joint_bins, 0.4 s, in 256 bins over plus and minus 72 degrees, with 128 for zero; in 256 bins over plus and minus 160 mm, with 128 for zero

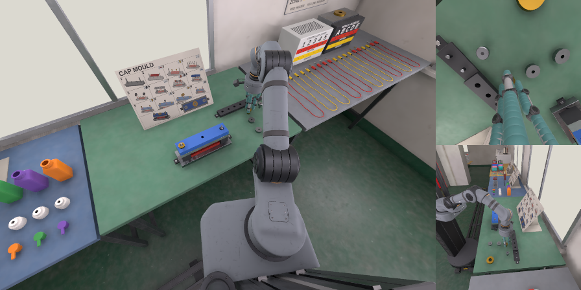R joints 12 -2 57 64 -19 70 31, 683 -108 42, -1 0 -100, -86 -51 0, 26. Torso joints 722. Base. Head -8 57. Camera 10 159 743, 54 -7 -84, -13 -99 0

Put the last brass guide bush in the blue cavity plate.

126 127 113 142 128 129 131 40 128 128 128 128 128 128
